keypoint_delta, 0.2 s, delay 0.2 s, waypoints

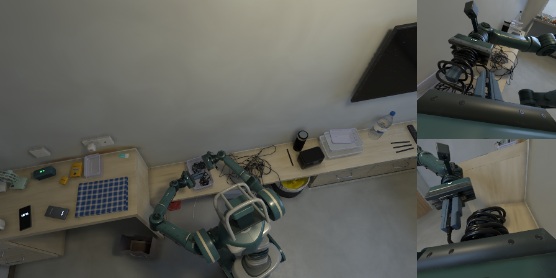R -217 1803 812, -91 13 -39, -39 1 92, 0. L -180 1792 756, 79 34 51, 54 0 -84, 7. Base. Camera 1998, -6 86 50, 100 7 0

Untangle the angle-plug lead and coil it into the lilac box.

R490522505509547508509547509 L499522508482528505488528494 B499500500
